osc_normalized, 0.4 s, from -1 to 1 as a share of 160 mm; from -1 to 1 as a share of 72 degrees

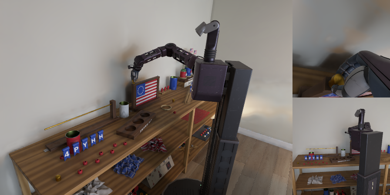R 565 -321 270, 1 1 -100, 50 -86 0, 20, tips 12 24 104, 18 56 105, 3 55 105, -11 51 102, -23 54 92. Base. Camera 230 1104 701, 15 -92 -37, -99 -17 3

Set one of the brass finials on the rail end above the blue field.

[0.000, 0.001, -0.011, 0.016, 0.018, 0.135, 0.43, -0.036, -0.119, 0.032, 0.010, 0.075, 0.019, -0.002, 0.042, 0.007, 0.000, 0.019, 0.000, 0.000, 0.019, 0.000, 0.000, 0.000, 0.000]
